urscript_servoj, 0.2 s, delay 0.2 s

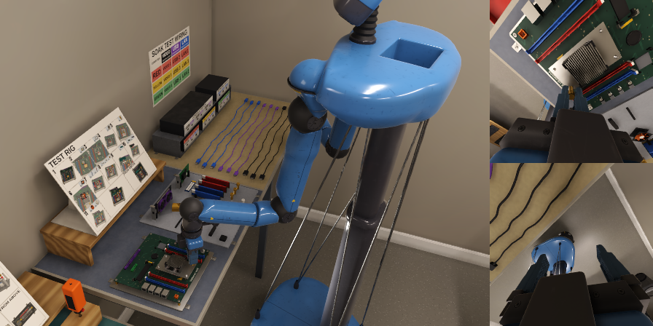R joints 35 0 114 0 -113 -18, 360 -411 96, 0 0 -100, -29 -96 0, 94. L joints 50 0 108 0 -108 5, 306 484 67, 0 0 -100, 82 -58 0, 13. Torso joints 831. Base. Camera -344 1247 1178, 42 -70 -58, -83 -55 5
servoj([0.6126, -0.0058, 1.9855, 0.0047, -1.9791, -0.3138]) # right
rq_move(0) # right
servoj([0.8726, -0.0028, 1.8901, 0.0009, -1.8819, 0.0850]) # left
rq_move(219) # left
set_torso([0.831])
set_base([0.000, 0.000, 0.0000])

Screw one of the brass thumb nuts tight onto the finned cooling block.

servoj([0.6136, -0.0066, 1.9874, 0.0050, -1.9797, -0.3146]) # right
servoj([0.8753, -0.0077, 1.8914, 0.0051, -1.8804, -0.8615]) # left
rq_move(254) # left
set_base([0.000, 0.000, 0.0002])
